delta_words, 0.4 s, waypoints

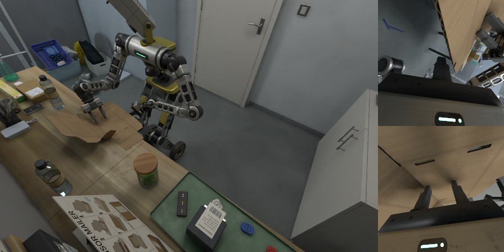R -495 834 825, 45 81 -37, 64 0 77, 50. L -357 879 925, -85 53 0, -53 -85 0, 0. Base. Camera 1602, 5 72 69, 100 -7 0

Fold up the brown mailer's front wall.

R left 1 down 5 tipaway 0 open 1 L left 3 up 12 near 5 tipaway 0 open 1 B500500500
